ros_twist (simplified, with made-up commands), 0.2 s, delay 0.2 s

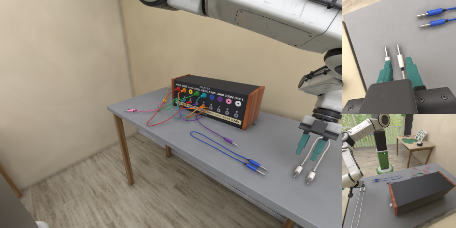R 632 -339 918, -42 8 -91, 19 98 0, 30. Base. Camera 29 -272 1289, 67 60 -45, 65 -76 -3

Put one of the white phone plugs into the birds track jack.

twist: {linear: {x: -0.002, y: 0.003, z: -0.045}, angular: {x: 0.00, y: 0.00, z: 0.04}}
gripper: {position: 0.030}
cmd_vel: {linear: {x: 0.000, y: 0.000}, angular: {z: 0.00}}
